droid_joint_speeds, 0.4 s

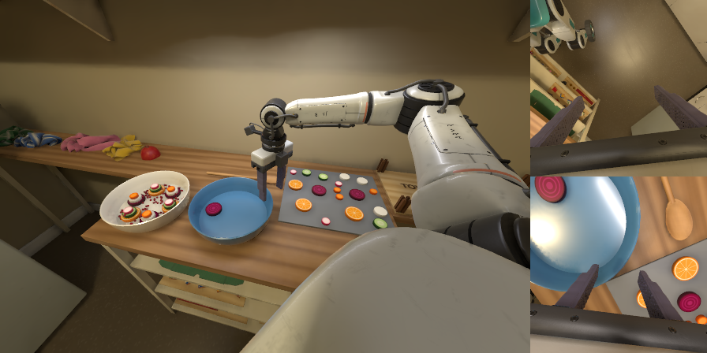R joints 116 67 -120 103 -82 82 31, 441 -377 942, 1 0 -100, 3 -100 0, 72. L joints 14 136 3 93 137 -103 4, 304 447 1235, 0 0 -100, 0 100 0, 128. Torso joints 363. Base. Head -43 38. Camera 133 -59 1345, 58 -54 -61, -68 -73 0

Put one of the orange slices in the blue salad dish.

[0.14, 0.72, 0.04, 0.21, -0.23, 0.31, -0.38, 0.44, 0.00, 0.00, 0.00, 0.00, 0.00, 0.00, 0.00, 0.00, 0.000, 0.000, 0.000, 0.000, 0.00, 0.00]
